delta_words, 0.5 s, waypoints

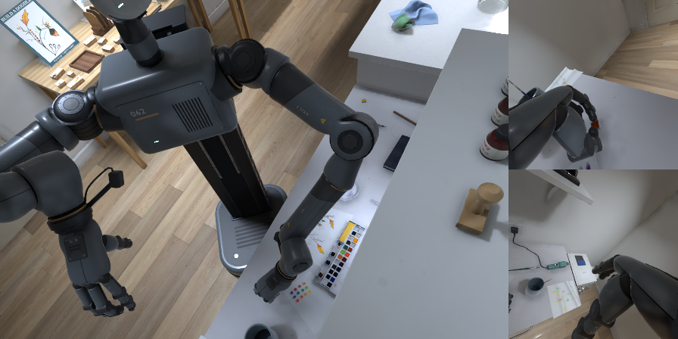R -368 538 154, 0 100 0, 17 0 -98, 96, tips 17 -13 122, 29 106 123, 6 107 125, -18 107 121. L -176 1028 220, -4 100 4, 84 1 55, 2, tips 17 -31 108, 25 -56 110, 6 -44 70, -13 -41 62. Base. Camera 1796, -19 82 54, 98 22 0

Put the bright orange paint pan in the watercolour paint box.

R left 1 L right 76 up 2 away 33 tipaway 3 ccw 34 tipleft 3 close 2t501497499i500503499m500500501r500500500 B500500500
